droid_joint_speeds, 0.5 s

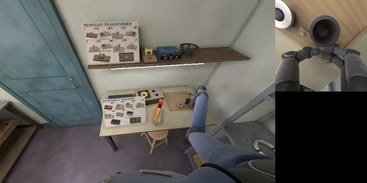R joints 26 17 32 63 -13 -94 30, 771 -713 809, 1 0 -100, 59 -81 1, 1, tips 0 -13 159, 15 11 160, -15 10 160. Torso joints 934. Base. Head -5 45. Camera 137 -16 1752, 70 -6 -71, -10 -100 0

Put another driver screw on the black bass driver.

[0.02, -0.03, 0.03, 0.24, 0.00, -0.24, -0.02, 1.00, 0.000, 0.000, 0.000, 0.000, 0.000, 0.000, 0.000, 0.000, 0.000, 0.000, 0.000, 0.000, 0.000, 0.00, 0.00]
